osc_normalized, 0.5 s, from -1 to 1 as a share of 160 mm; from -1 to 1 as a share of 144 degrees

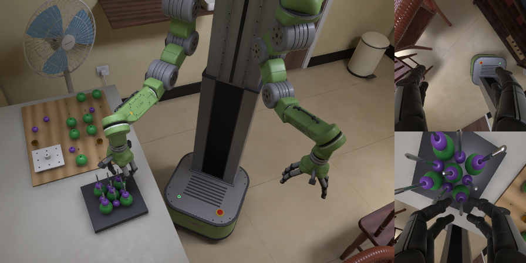R 524 -222 925, 0 0 -100, -25 -97 0, 29, tips 18 -22 147, 18 23 146, -18 20 146, -18 -20 146. L 334 411 987, 0 0 -100, 0 -100 0, 126, tips 18 74 147, 18 -74 147, -18 -74 147, -18 74 147. Base. Camera 1145 232 1993, -65 -19 -74, -37 93 8

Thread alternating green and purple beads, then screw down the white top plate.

[-0.073, -0.068, 0.455, -0.003, 0.000, -0.010, 0.39, 0.000, -0.037, -0.006, 0.000, 0.037, 0.000, 0.000, 0.044, -0.001, 0.000, -0.046, 0.004, 0.000, 0.000, 0.000, 0.000, 0.000, 0.000, -1.00, 0.000, 0.000, 0.000, 0.000, 0.000, 0.000, 0.000, 0.000, 0.000, 0.000, 0.000, 0.000, 0.000, 0.000, 0.000]
